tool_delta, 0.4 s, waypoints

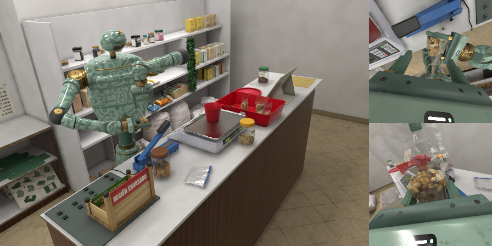R -251 730 1509, 96 3 29, 29 -1 -96, 55. L -263 620 1509, 0 100 0, -96 0 -29, 84. Base. Camera 942, -2 44 90, 100 5 0

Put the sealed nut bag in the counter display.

R500500500500500500499 L500508538499501500460
